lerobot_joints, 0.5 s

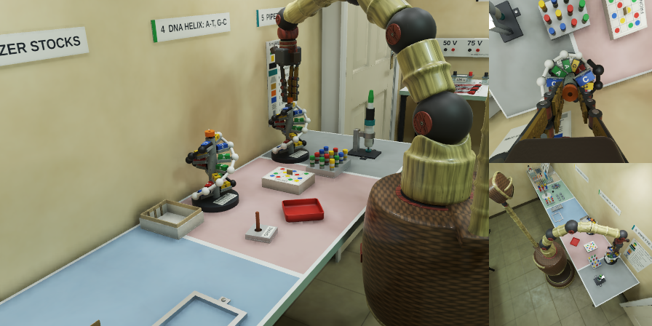R joints 52 32 16 61 0 71 166, 477 -569 247, 0 0 -100, 62 79 1, 27. Torso joints 165. Base. Camera 231 1060 603, 24 -90 -35, -97 -24 -5
{"j1.pos": 52.1, "j2.pos": 32.2, "j3.pos": 15.9, "j4.pos": 60.9, "j5.pos": 0.4, "j6.pos": 70.8, "j7.pos": 165.9, "grip.pos": 21, "t1.pos": 164.9, "forward.pos": 0.0, "left.pos": 0.0, "turn_left.pos": 0.0}

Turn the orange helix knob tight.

{"j1.pos": 52.1, "j2.pos": 32.2, "j3.pos": 16.0, "j4.pos": 60.9, "j5.pos": 0.5, "j6.pos": 70.6, "j7.pos": 160.8, "grip.pos": 30, "t1.pos": 164.9, "forward.pos": 0.0, "left.pos": 0.0, "turn_left.pos": 0.0}
